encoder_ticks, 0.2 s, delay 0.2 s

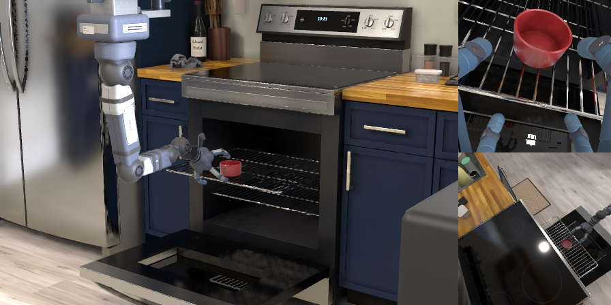R joints -2 2 102 0 -45 120, 526 20 595, 85 3 -52, -22 -88 -42, 119, tips 0 -68 147, 67 0 147, 0 68 147, -68 0 147. Torso joints 106. Base. Camera -1673 -1797 1342, 76 61 -23, 62 -78 0
2026,2069,3209,2044,1531,3411,119,0,-68,147,67,0,147,0,68,147,-68,0,147,106,0,0,2048

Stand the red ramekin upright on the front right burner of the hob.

2022,2100,3237,2052,1458,3228,120,0,-67,147,68,0,147,0,68,147,-68,0,147,106,0,0,2048
